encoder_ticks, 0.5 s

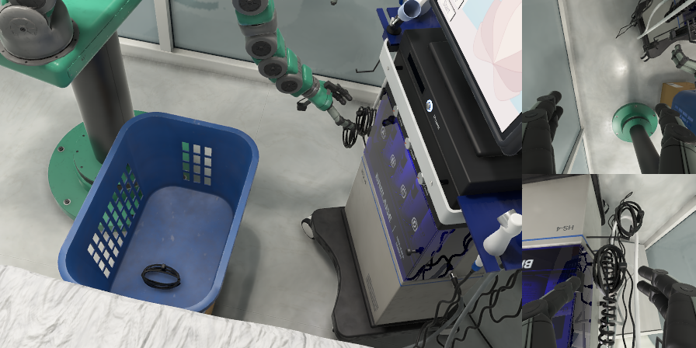R joints -29 25 4 23 -3 -13 -93, 761 123 593, 70 33 -64, -45 90 -2, 80, tips 0 -49 145, 12 48 146, -12 48 147. L joints 15 14 1 22 -2 16 78, 618 383 804, 0 0 -100, 7 -100 0, 126, tips 0 75 145, 12 -74 147, -12 -74 147. Camera 876 -955 1779, -18 54 -82, 92 39 5
1720,2336,2089,2309,2019,1903,985,80,0,-49,145,12,48,146,-12,48,147,2224,2210,2063,2300,2020,2233,2941,126,0,75,145,12,-74,147,-12,-74,147

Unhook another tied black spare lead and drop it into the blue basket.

1720,2372,2080,2257,2011,1935,1019,72,0,-45,145,12,43,146,-12,43,147,2224,2210,2062,2300,2020,2233,2941,126,0,75,145,12,-74,147,-12,-74,147
